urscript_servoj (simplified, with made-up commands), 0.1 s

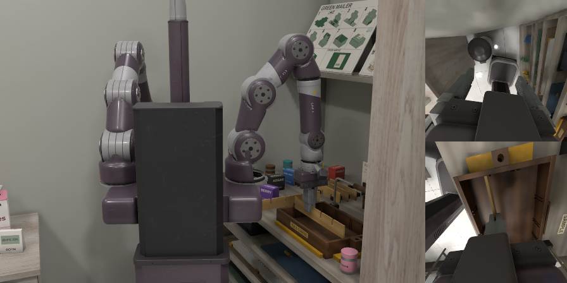R joints 83 13 16 145 -7 5 -96, 85 -392 79, -1 0 -100, 34 -94 0, 3. L joints -4 24 9 110 0 37 4, 430 163 133, 0 0 -100, 0 -100 0, 94. Torso joints 718. Base. Camera -1270 -67 605, 97 -2 -22, -2 -100 -1
right: servoj([1.4408, 0.2257, 0.2810, 2.5380, -0.1152, 0.0948, -1.6762])
right: rq_move(247)
left: servoj([-0.0692, 0.4128, 0.1641, 1.9147, 0.0001, 0.6505, 0.0691])
left: rq_move(0)
set_torso([0.718])
set_base([0.000, 0.000, 0.0000])

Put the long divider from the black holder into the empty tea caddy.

right: servoj([1.4409, 0.2222, 0.2877, 2.5418, -0.1242, 0.0863, -1.6683])
right: rq_move(255)
set_base([0.000, 0.000, 0.0003])
